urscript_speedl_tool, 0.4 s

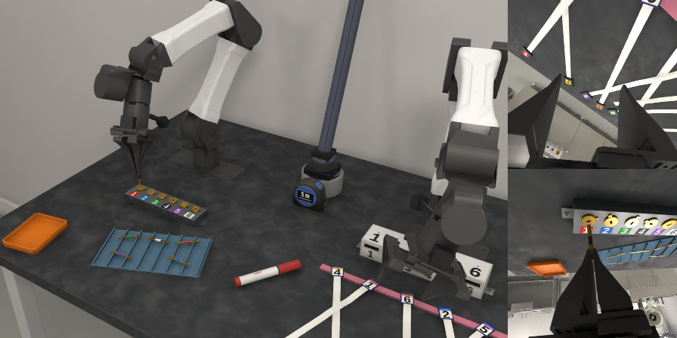R -264 672 1124, -10 86 -49, 98 0 -21, 4. L 242 638 699, -38 91 -17, 92 34 -22, 75. Camera 749, 0 51 86, 100 0 0

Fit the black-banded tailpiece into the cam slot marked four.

speedl(in_tool([-0.055, 0.043, -0.009, 0.19, 0.02, 0.32]), a=5) # right
rq_move(255) # right
speedl(in_tool([0.000, 0.000, 0.000, 0.00, 0.00, 0.00]), a=5) # left
rq_move(0) # left
